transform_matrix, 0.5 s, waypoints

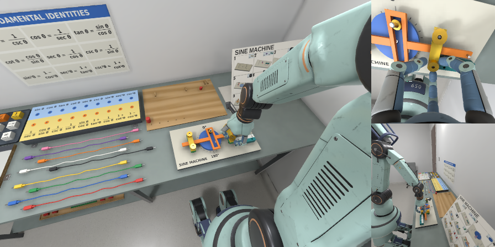R 289 -74 68, 0 0 -100, -34 -94 0, 29, tips 0 -22 147, 20 11 146, -19 11 146. Base. Camera 45 193 635, 53 -13 -84, -24 -97 0
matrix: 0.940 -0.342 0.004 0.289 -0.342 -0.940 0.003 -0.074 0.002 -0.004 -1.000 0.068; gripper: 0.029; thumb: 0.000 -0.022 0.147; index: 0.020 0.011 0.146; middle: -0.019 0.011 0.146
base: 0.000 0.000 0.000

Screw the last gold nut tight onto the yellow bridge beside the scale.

matrix: 0.948 -0.317 0.003 0.289 -0.317 -0.948 0.003 -0.074 0.002 -0.004 -1.000 0.068; gripper: 0.005; thumb: 0.000 -0.011 0.142; index: 0.006 0.004 0.141; middle: -0.006 0.003 0.140
